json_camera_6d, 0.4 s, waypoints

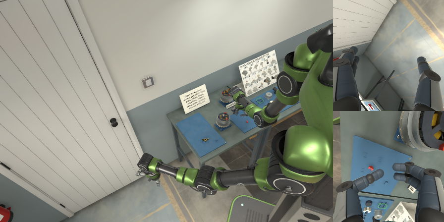R 584 33 1624, 11 63 77, -80 -41 45, 18, tips 0 -18 130, 12 16 130, -12 17 131. L -114 424 1260, -29 51 81, 86 52 -1, 126, tips 0 75 145, 12 -74 147, -12 -74 147. Base. Camera 2184, -15 -69 -71
{"right": {"position": [0.584, 0.033, 1.624], "rotation": [-0.595, 0.659, -0.460, -0.797, -0.407, 0.447], "gripper": 0.018, "thumb": [0.000, -0.018, 0.130], "index": [0.012, 0.016, 0.130], "middle": [-0.012, 0.017, 0.131]}, "left": {"position": [-0.114, 0.424, 1.260], "rotation": [0.425, -0.691, 0.585, 0.857, 0.515, -0.014], "gripper": 0.126, "thumb": [0.000, 0.075, 0.145], "index": [0.012, -0.074, 0.147], "middle": [-0.012, -0.074, 0.147]}, "base": [0.000, 0.000, 0.000]}

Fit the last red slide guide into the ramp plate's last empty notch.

{"right": {"position": [0.649, 0.048, 1.650], "rotation": [-0.989, 0.119, 0.089, -0.034, -0.765, 0.643], "gripper": 0.018, "thumb": [0.000, -0.017, 0.130], "index": [0.012, 0.016, 0.130], "middle": [-0.012, 0.018, 0.131]}, "left": {"position": [-0.113, 0.424, 1.260], "rotation": [0.425, -0.690, 0.585, 0.856, 0.516, -0.013], "gripper": 0.126, "thumb": [0.000, 0.075, 0.145], "index": [0.012, -0.074, 0.147], "middle": [-0.012, -0.074, 0.147]}, "base": [0.000, 0.000, 0.000]}
